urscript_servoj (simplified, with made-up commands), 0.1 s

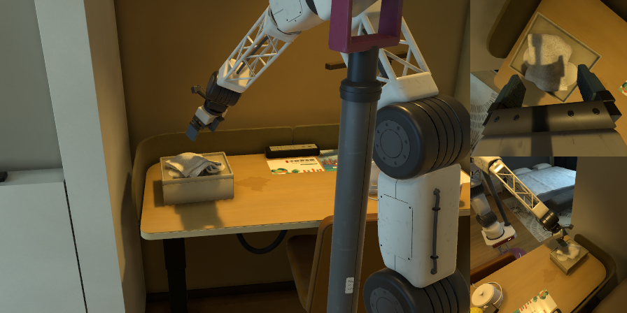R joints -23 8 26 94 31 25 132, 822 383 234, 37 39 -84, 73 -69 0, 92. Camera -740 439 815, 91 -10 -40, -11 -99 -2
servoj([-0.4004, 0.1322, 0.4537, 1.6452, 0.5346, 0.4364, 2.2955])
rq_move(6)

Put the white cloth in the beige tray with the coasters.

servoj([-0.3965, 0.1186, 0.4415, 1.6538, 0.5166, 0.4564, 2.3123])
